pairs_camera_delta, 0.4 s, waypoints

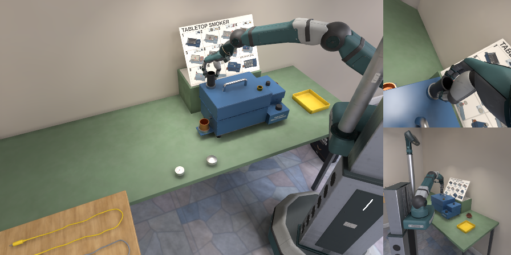R 95 -254 1241, 1 74 67, -84 -36 40, 31, tips 15 23 124, 24 69 126, 7 69 125. Base. Camera 960, -3 -72 -69

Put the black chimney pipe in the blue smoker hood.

rotation rx=+0.0 ry=+0.2 rz=-0.1 grip=-14 thumb thumb_x=+3 thumb_y=+31 thumb_z=-10 index index_x=-2 index_y=-17 index_z=-5 middle middle_x=+0 middle_y=-13 middle_z=-5 | base forward=+0 left=+0 turn_left=+0.0
